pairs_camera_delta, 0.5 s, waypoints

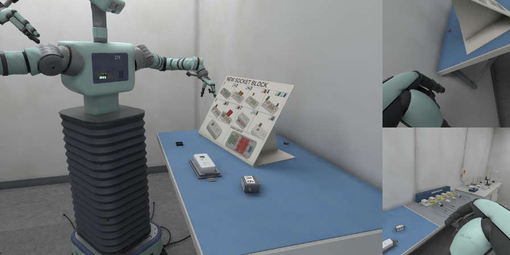R -422 -246 714, 66 62 42, 50 5 -87, 39, tips 13 4 104, 13 74 105, 6 37 62. L 100 -178 1495, 0 96 28, -78 -17 61, 60, tips 13 11 103, 13 -88 104, 5 -37 63. Base. Camera 373, -1 -96 -28

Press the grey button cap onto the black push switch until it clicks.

R: position x=+1 y=+0 z=+0 rotation rx=+0.1 ry=+0.0 rz=+0.1 grip=+1 thumb thumb_x=+0 thumb_y=-1 thumb_z=+1 index index_x=+0 index_y=+0 index_z=+0 middle middle_x=+0 middle_y=+0 middle_z=+0 | L: position x=+1 y=+0 z=+0 grip=+1 thumb thumb_x=+0 thumb_y=+0 thumb_z=+0 index index_x=+1 index_y=-1 index_z=+0 middle middle_x=+0 middle_y=+0 middle_z=+1 | base forward=+4 left=+88 turn_left=-14.9
